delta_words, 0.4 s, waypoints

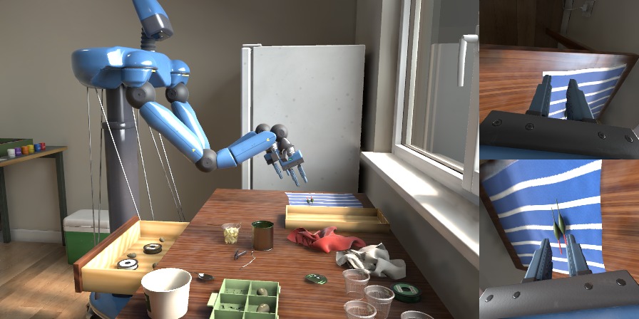R 257 371 1609, 42 91 -5, -90 42 11, 25. L 209 381 1796, 44 89 -14, 88 -46 -11, 26. Base. Camera 1215, 0 17 99, 100 0 0

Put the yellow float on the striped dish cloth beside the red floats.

R left 14 down 7 near 28 tipaway 11 cw 23 B500500500
